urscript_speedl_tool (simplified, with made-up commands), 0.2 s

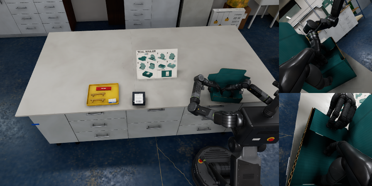R 849 1449 1215, -1 100 1, -89 -1 45, 66, tips 14 3 124, 23 84 125, 7 85 125, -10 41 65, -22 39 59. L 716 1395 1208, 40 91 -4, -91 41 11, 41, tips 14 -19 124, 21 -75 125, 4 -75 125, -12 -72 122, -28 -75 109. Base. Camera 1466, 0 76 65, 100 0 0

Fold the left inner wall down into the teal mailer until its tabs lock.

right: speedl(in_tool([0.000, 0.000, 0.000, 0.00, 0.00, 0.00]), a=5)
right: rq_move(85)
right: set_thumb([0.000, 0.000, 0.000])
right: set_index([0.000, 0.000, 0.000])
right: set_middle([0.000, 0.000, 0.000])
right: set_ring([0.000, 0.000, 0.000])
right: set_little([0.000, 0.000, 0.000])
left: speedl(in_tool([0.001, 0.013, 0.026, -0.38, 0.00, 0.00]), a=5)
left: rq_move(166)
left: set_thumb([0.001, -0.012, 0.001])
left: set_index([0.000, 0.010, 0.001])
left: set_middle([0.000, 0.008, 0.001])
left: set_ring([0.000, 0.011, 0.000])
left: set_little([0.001, 0.010, 0.000])
set_base([0.000, 0.000, 0.00])
